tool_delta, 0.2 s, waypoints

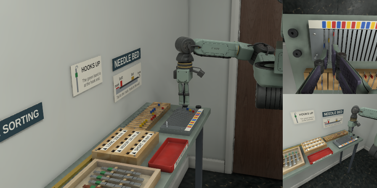R 178 449 1423, 0 100 0, -36 0 -93, 8. Base. Camera 523, -1 28 96, 100 3 0

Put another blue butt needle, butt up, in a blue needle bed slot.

R445489500500500500501 B500500500
